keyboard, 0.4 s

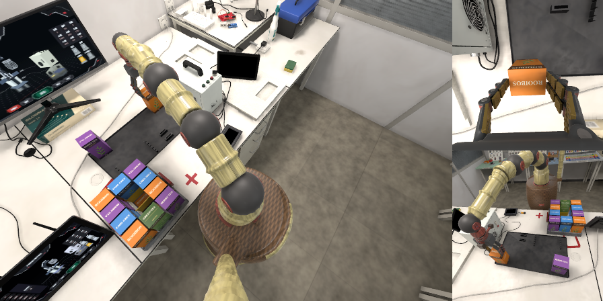R -459 789 790, 0 100 0, -61 0 -79, 86. Base. Camera 955, 0 90 44, 100 -1 0

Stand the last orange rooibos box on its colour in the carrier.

> f1 x9
